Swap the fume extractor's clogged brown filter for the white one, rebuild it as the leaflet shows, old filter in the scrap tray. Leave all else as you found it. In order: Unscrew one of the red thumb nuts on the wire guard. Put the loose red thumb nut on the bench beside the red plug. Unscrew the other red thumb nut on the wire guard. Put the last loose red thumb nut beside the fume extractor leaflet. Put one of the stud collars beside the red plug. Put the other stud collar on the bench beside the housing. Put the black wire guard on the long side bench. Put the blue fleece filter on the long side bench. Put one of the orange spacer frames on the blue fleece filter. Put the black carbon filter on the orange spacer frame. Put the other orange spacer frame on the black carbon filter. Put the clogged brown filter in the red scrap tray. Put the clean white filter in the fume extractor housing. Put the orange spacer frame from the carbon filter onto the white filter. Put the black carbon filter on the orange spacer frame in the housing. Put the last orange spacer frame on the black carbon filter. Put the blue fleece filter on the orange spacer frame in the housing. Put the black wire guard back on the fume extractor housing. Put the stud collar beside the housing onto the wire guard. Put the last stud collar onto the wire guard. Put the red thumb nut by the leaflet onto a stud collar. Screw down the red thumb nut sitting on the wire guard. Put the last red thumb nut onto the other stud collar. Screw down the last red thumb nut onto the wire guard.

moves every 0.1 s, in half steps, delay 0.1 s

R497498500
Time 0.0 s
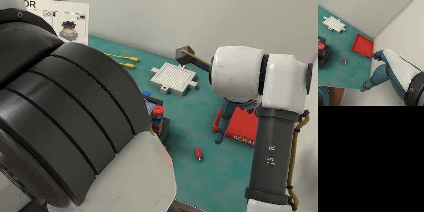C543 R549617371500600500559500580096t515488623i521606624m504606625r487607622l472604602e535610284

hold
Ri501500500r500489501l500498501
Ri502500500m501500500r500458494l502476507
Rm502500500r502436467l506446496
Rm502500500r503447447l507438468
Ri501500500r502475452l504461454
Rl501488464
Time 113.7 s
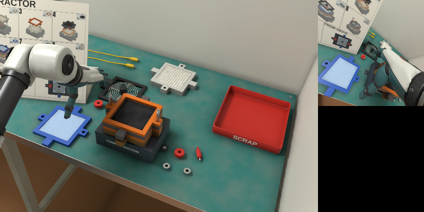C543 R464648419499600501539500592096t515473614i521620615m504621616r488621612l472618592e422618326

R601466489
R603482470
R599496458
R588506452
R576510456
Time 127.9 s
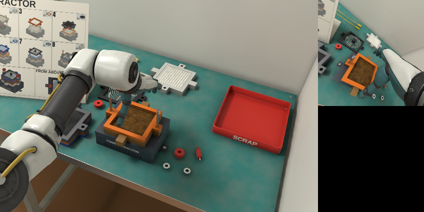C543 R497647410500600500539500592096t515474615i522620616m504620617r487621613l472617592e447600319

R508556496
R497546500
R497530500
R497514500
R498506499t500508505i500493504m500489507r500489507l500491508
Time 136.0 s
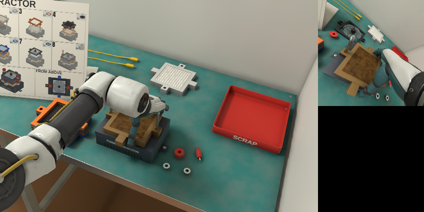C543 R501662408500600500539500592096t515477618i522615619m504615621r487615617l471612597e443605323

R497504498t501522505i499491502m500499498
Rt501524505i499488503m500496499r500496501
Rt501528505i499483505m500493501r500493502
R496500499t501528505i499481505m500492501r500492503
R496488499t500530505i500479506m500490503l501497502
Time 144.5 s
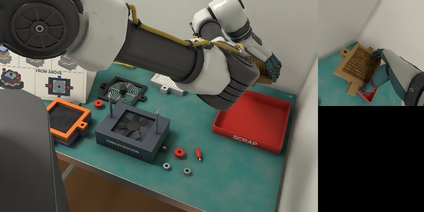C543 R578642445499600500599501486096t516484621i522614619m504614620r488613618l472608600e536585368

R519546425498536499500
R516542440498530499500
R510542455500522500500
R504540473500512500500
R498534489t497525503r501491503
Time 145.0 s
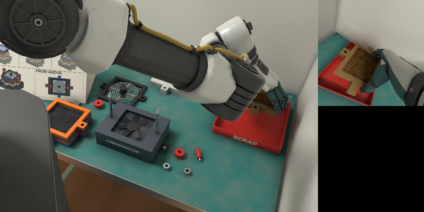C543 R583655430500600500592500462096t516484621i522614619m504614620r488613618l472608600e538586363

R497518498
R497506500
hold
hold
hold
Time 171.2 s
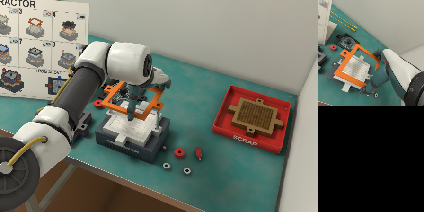C543 R501639408497600502539499592096t515482620i521613620m504613621r488612619l472607600e454591314

R498504503
R497506500
R498508499
R498510499
R497510500
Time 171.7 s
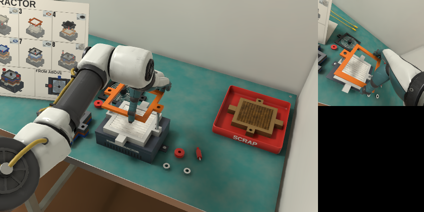C543 R501642409496600503539499592096t515482620i521613620m504613621r487612619l472607600e453592316

R497508500
hold
hold
R497498500
hold
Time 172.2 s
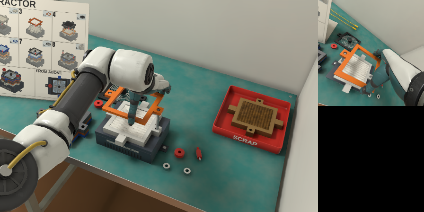C543 R501643409496600503539499592096t515482620i521613620m504613621r487612619l472607600e452594316

hold
Rt498519504i500481505m500497500r501490503
R499504502
R499522502
R497544500
R497562500
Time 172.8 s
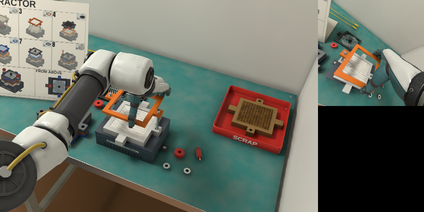C543 R501647409496600503539499592096t515482620i521612620m504613620r488612619l472607600e451595317

R497562500
R497548500500498497500
R497528500t499510502i500491503m500499500r500495502
R497510500501500498500t499500500i500500501m500501500r500500501
R497502500t500498499i500502499m500502499r500502499l500502498
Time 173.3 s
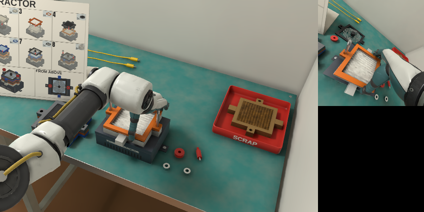C543 R501659409497600502538499593096t515482620i521613620m504613620r488612619l472607600e446602322

Rt498495497i500503497m500504497r500503497l500504497
Rt500492495i500505495m500507495r500504496l500510492
Rt501492495i500506495m500505497r500508494l500507494
Rt499496497i500504497r500506496l500505496
R497494500t500499499
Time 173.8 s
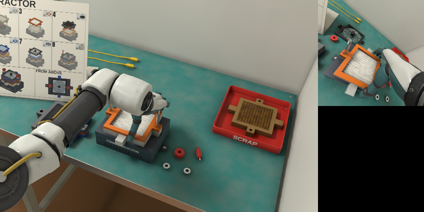C543 R501659409497600503538499592096t515473615i521620615m504620616r488619614l472616593e445603322

R497482500i500500501
R498466499
R497446500
R492436501
R468442504498500499500
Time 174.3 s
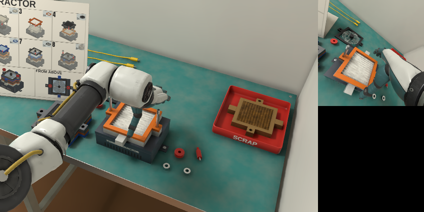C543 R501652409497600503538498592096t515473614i521620616m504620616r488621613l472617592e447600320

R443456508497500498500
R415466513497500498500
R400470517497500498500
R391480515
R390492517498500499500
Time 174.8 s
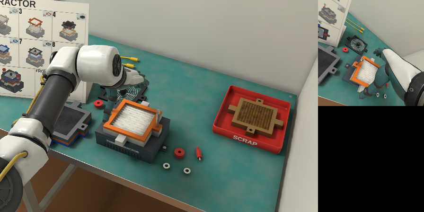C543 R484643411499600501539500592096t515473614i521620616m504620616r488621613l472617592e446600315

R392510516498502499500
R393524519
R394536518498500499500
R402542516
R426556511
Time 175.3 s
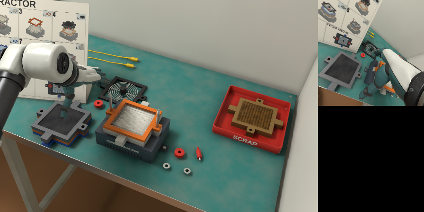C543 R458648415500600500540500592096t515473614i521620616m504620616r488621613l472617592e421618321

R457564506
R480560503
R493544503
R499522502
R499508502
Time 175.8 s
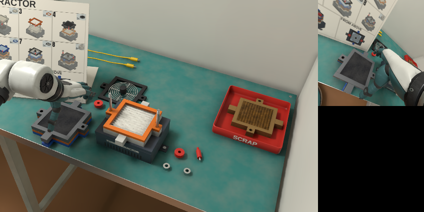C543 R450661416500600500539500592096t515473614i521620616m504620616r488621613l472617592e403624325

hold
hold
hold
R499508502
R499520502
R497534500
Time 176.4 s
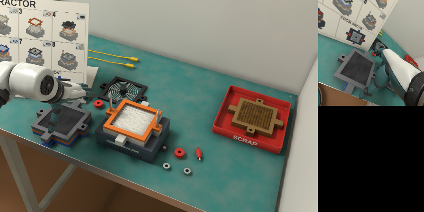C543 R450662416500600500539500592096t515473614i521620616m504620616r488621613l472617592e402624325

R497538500
R498536499
R500526500
R499514502
R499506502t500503502i500493504m500495504r500494504l500495505
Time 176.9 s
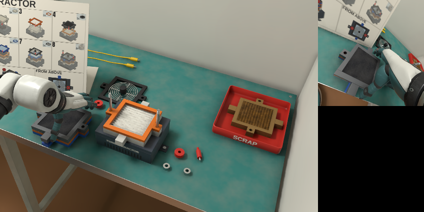C543 R450671416500600500539500592096t515473614i521620616m504620616r488621613l472617592e401624325

R499502502t500512507m500489507r500488508l500490508
R497502500i500494504m500490507r500489507
R497500500i500499501m500495503r500495503l500495503
Rt501505502i500496501m500500499l500498501
Rt501517505i499488504m500495500r500496501
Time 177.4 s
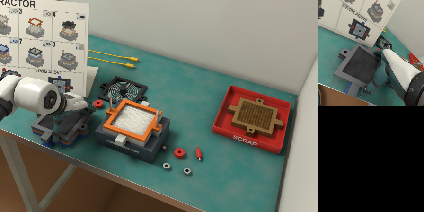C543 R450672417500600500539500592096t515478618i521615619m504613622r487613619l472607600e400624326

Rt502533506i499480505m500490501r500494502
Rt501538506i499479506m500488502r500493502
R499490502i500475507m500485503l500498502
R499474502t499539505r501493502l500497502
R499444502t498539505m501485503r501494502
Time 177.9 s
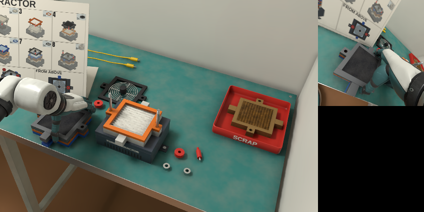C543 R450672416500600500539500592096t517482620i521613620m503612622r487612619l471607600e400624326

R499410502t497539505
R507388500
R524382497
R546390494
R570400491t497537504
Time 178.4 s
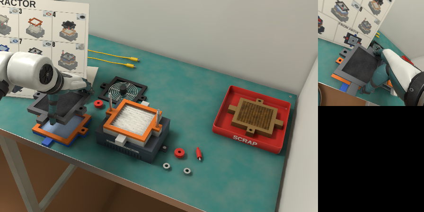C543 R451652416500600500539500592096t516483620i522613620m504612622r488613619l472604602e408623325

R588418487t497535504i499475506
R598426487t496532504i499476506m501485502
R602440484t496530504i499478506m501486502
R608454484502500501500t496527504i500479506
R613470483t496526504m501486503
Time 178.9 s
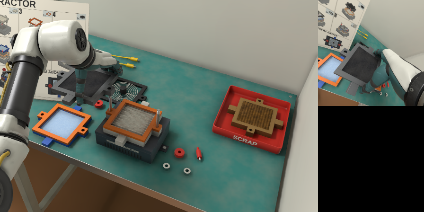C543 R473632413500600500539500592096t516483621i521614619m504613622r488613618l472604602e443602315

R615484484503500502500t495525504m501487503
R601504486t495524504
R574526489502500501500
R541542495t497524504i499480506
R516544499
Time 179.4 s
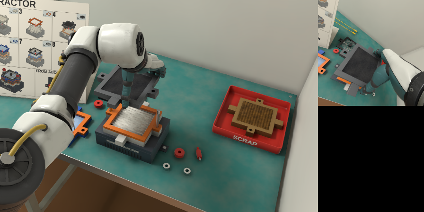C543 R499631409498600501539500592096t514482620i522613620m504613622r488613618l472604602e458585312

R501534498t499526505i499479506
R497518500t499527505m500487502
Rt499528505i499478506
hold
hold
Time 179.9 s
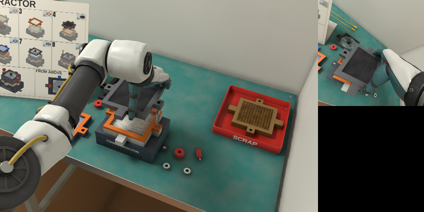C543 R501638409498600501539500592096t514482620i522613620m504613622r488613618l472604602e454591315

R497502500502502501500
R497506500502502504500
R498510499
R499508502
R497510500
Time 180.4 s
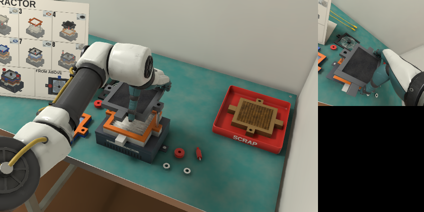C543 R501640408496600502540500592096t514482620i522613620m504613622r488613619l472604602e454591315

R497508500
R497506500t500527505r500492502
R497502500
R497500500
hold
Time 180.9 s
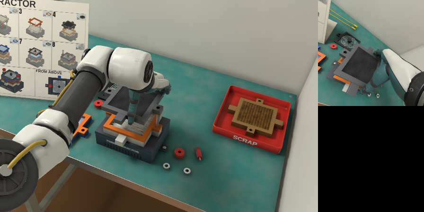C543 R501643409496600502540499592096t515482620i522613620m504612622r488612618l472604602e452593316

hold
hold
R497510500
R497528500
R499548502500498500500
R499558502
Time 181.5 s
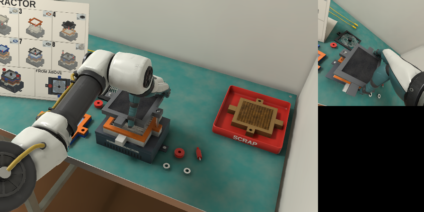C543 R501647409496600502539499592096t515482620i521613620m504612622r488612618l472604602e451595317

R499548502498498499500t497527504i499478506r501494502
R497532500t498520504i499483505m501491502r501495502
R497514500t499507502i500495502m500497501r500498501
R498506499t500499499i500501499m500501499r500501499l500501499
Rt500496498i500503498m500503498r500503498l500503498
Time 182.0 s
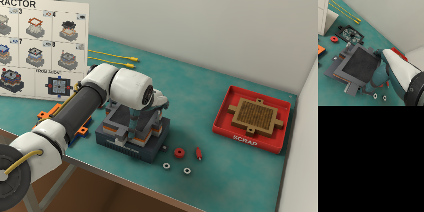C543 R501657409497600501538500592096t516482620i521615619m504613622r488613618l472604602e446602322

Rt499495497i500504497m500504497r500504496l500506496
R497496500t500491495i500507495m500508494r500508494l500511493
Rt499494496i500504497m500506496r500505496l500509493
Rt497497498i500501499m500503498l500507494
R497488500t500500499
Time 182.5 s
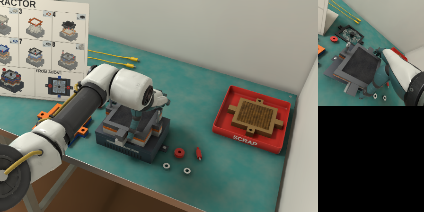C543 R502657409497600501538500592096t515473615i521621614m504621617r488621612l471614594e446602322

R497472500m500499500
R493454503
R485446507
R463450520
R433464536500500497500
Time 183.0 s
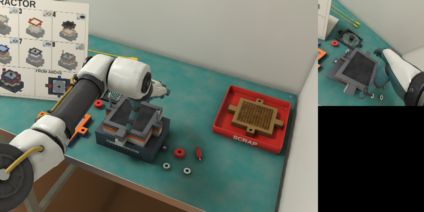C543 R500648409497600501538500592096t516473614i521620615m504620617r488621612l471617592e449599319

R406478549498500496500
R390488551498500496500
R385502541
R382518524498500499500
R386534502498500499500
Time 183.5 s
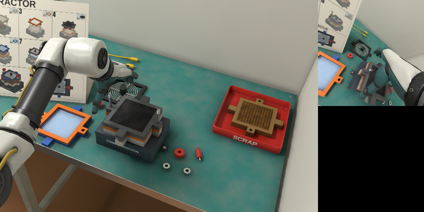C543 R476646420500600500538500592096t516473614i521620615m504620617r488621612l471617592e436611325

R389548487
R401554481
R414554483
R439548489500500500500
R467546494
